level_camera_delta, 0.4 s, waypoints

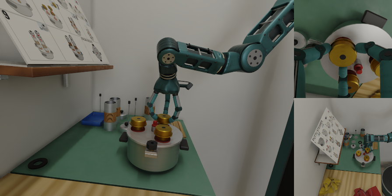R 80 192 547, 0 100 0, -28 0 -96, 52, tips 0 -34 152, 30 17 152, -29 17 152. Base. Camera 341, 2 22 97, 100 -7 0

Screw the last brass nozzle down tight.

R500500499500424500505t500498500i502501500m498501500 B500500500
